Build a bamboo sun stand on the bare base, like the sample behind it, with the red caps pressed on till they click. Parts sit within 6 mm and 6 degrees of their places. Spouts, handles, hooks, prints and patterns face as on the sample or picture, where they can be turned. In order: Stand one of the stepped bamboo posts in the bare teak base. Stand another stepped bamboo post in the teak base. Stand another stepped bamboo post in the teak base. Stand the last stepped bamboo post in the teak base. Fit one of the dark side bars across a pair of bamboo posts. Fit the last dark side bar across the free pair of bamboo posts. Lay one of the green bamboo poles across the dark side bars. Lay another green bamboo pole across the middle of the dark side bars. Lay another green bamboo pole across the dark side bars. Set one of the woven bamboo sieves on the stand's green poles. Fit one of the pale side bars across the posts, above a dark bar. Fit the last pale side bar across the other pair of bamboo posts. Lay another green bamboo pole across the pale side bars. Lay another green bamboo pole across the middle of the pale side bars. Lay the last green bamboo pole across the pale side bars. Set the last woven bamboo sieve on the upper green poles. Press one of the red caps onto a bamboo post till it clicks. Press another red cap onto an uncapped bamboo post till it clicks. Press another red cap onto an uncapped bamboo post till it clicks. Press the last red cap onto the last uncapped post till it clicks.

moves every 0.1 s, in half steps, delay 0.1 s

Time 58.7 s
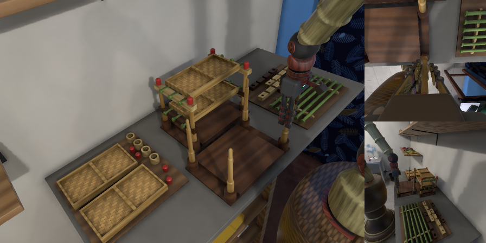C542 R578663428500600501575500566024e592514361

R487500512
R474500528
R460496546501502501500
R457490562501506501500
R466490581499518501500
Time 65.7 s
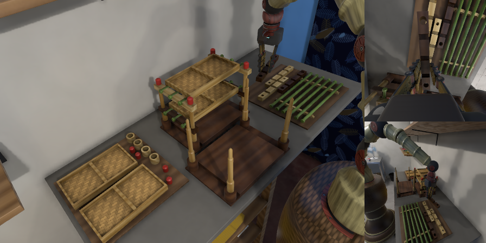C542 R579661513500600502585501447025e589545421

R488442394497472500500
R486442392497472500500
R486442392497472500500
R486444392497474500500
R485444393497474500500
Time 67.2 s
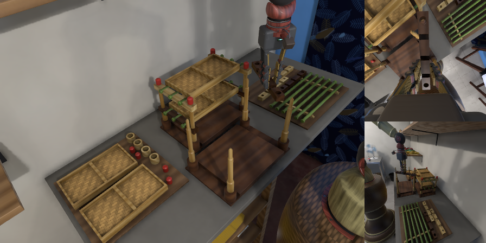C542 R559626435500600502598500519025e593508350

R428490406497466500500
R425496409497466503500
R423502410497464503500
R423506413497466503500
R420510413499466501500
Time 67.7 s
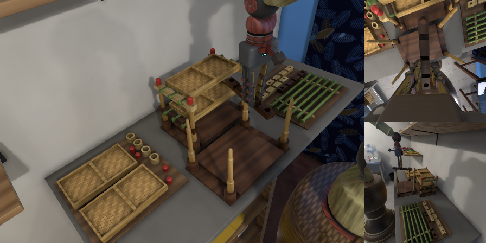C542 R541625412500600501588499547025e597508339

R420512416499468501500
R423514421499472501500
R430514429497480503500
R445510447497488503500
R464504465
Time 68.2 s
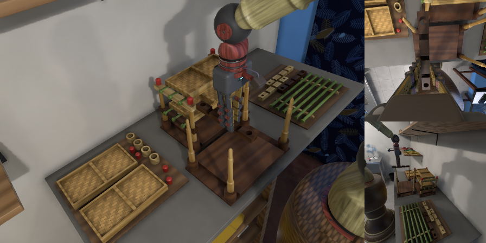C542 R522629393500600501575499566025e596508339

R484500483
hold
hold
hold
hold
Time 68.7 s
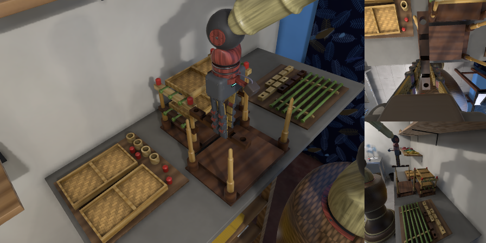C542 R518630390499600500575500566025e594508340

hold
R503498503
R504498504
hold
hold
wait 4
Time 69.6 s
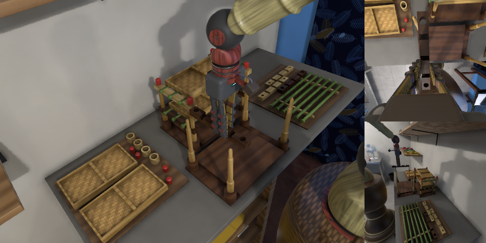C542 R518630390499600500575500566025e594508340

R487500498
R473504495
R463510493
R465516495501500501500
R479524498
R496534498
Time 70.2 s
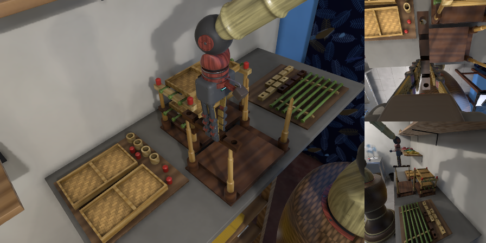C542 R512632389500600501575500566025e588509343

R507546499
R506554500
R503562500
R503572500
R504584499
